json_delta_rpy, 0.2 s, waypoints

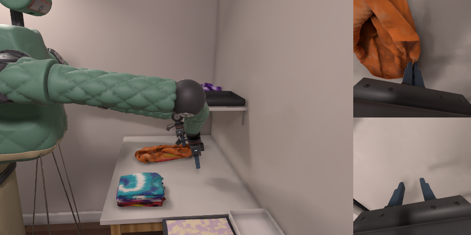R 790 140 871, 18 0 -98, 17 99 3, 40. L 811 556 817, 23 -11 -97, 40 92 -2, 3. Base. Camera 442 -1033 1472, 19 94 -27, 98 -19 2

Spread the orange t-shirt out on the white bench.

{"right": {"position": {"x": -0.3, "y": -1.6, "z": 1.0}, "rotation": {"roll": -0.1, "pitch": 0.0, "yaw": 0.0}}, "left": {"position": {"x": -53.1, "y": -9.6, "z": 38.4}, "rotation": {"roll": 0.2, "pitch": -2.6, "yaw": -4.5}, "grip": 0.00}, "base": {"forward": 0.1, "left": -0.6, "turn_left": 0.0}}
